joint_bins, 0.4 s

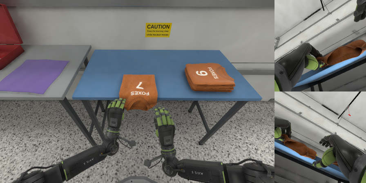R joints 25 35 -90 92 -103 -87 129, 423 -93 751, 98 20 -5, 5 0 100, 76, tips 15 1 124, 21 92 125, 4 92 125, -12 92 122, -27 92 108. L joints 17 26 -63 85 -114 -66 135, 499 73 767, 98 -19 -6, -6 2 -100, 1, tips 16 -35 125, 21 -52 126, 6 -51 126, -12 -47 122, -28 -48 109. Torso joints 303. Base. Head 0 47. Camera 100 0 1271, 68 0 -73, 0 -100 0

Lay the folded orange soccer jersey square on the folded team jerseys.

137 118 135 109 135 137 138 200 128 128 128 128 128 128 128 128 128 128 128 128 128 128 128 128 128 128 128 128 128 128 0 128 128 128 128 128 128 128 128 128 128 128 128 128 128 128 128 128 128 128 128 128
